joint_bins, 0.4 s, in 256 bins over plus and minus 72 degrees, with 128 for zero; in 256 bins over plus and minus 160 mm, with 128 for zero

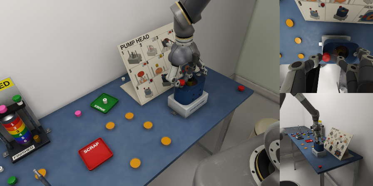R joints -1 22 -4 118 -13 46 61, 526 -33 176, 1 -4 -100, 25 -97 4, 21, tips 0 -24 175, 30 101 174, 0 21 177, -30 103 173. Torso joints 858. Base. Camera -13 329 703, 70 -23 -68, -37 -92 -7

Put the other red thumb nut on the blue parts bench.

148 127 150 130 119 125 55 10 128 126 130 128 128 128 128 130 130 128 128 128 128 128 128 128
